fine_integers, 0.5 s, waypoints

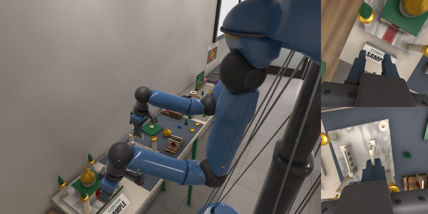R 527 126 140, 19 3 -98, 6 -100 -2, 4. L 406 452 123, 33 10 -94, 29 -96 -1, 34. Base. Camera -12 735 754, 48 -72 -50, -84 -55 -1
52743,12580,14045,-30981,-900,-2982,381,40648,45171,12288,-30081,-4388,-5305,3381,0,0,0

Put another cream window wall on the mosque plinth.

52071,12653,10869,-31297,-939,-2399,0,40673,45158,12306,-30143,-4255,-5249,3381,4,63,0
